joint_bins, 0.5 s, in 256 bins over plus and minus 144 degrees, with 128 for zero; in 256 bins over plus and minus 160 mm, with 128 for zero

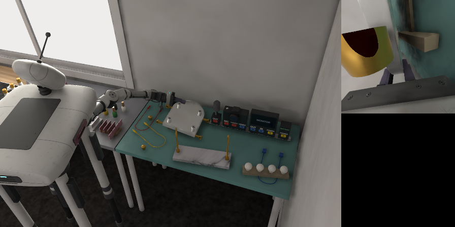R joints 10 83 127 39 -34 53 -152, 804 -512 69, -15 -97 -19, 4 18 -98, 24. Torso joints 613. Base. Camera -825 -754 1415, 74 15 -66, 14 -99 -8

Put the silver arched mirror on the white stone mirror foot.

125 134 127 135 128 125 138 0 129 128 128 128
